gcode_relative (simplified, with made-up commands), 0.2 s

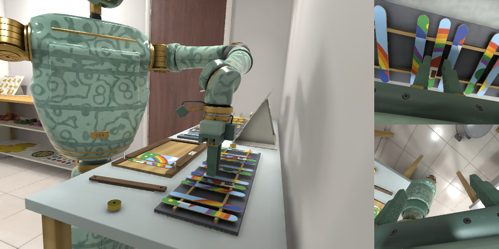R 529 -355 324, 0 0 -100, 0 -100 0, 110. L 535 204 52, -1 0 -100, -62 78 1, 21. Base. Camera 946 -106 240, -86 48 -16, 48 87 5

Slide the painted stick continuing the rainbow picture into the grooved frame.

T2 G91 G1 X3.5 Y2.5 Z-12.5
